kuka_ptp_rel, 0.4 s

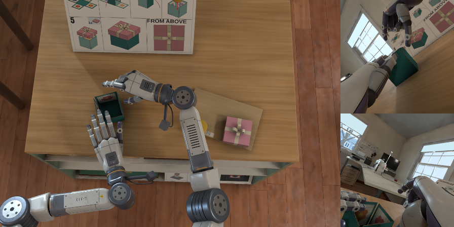R joints 76 8 -46 33 125 -62 -66, 744 25 828, 7 73 -68, 31 63 71, 56, tips 15 -2 124, 15 95 126, 6 44 74, -10 40 66, -21 39 60. L joints 62 17 -80 102 -15 -103 83, 628 52 717, 61 25 -75, -71 -23 -66, 29, tips 56 -104 74, 27 -143 97, 5 -153 102, -17 -145 97, -40 -121 88. Torso joints 414. Base. Camera 330 -146 2023, 28 0 -96, 2 -100 1

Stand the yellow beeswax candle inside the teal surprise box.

R: PTP_REL {A1 2.71, A2 0.50, A3 0.12, A4 0.48, A5 -1.42, A6 -0.83, A7 3.39}
R: GRIP(56.4)
L: PTP_REL {A1 0.01, A2 -0.05, A3 0.00, A4 -0.10, A5 0.02, A6 0.03, A7 -0.02}
L: GRIP(13.9)
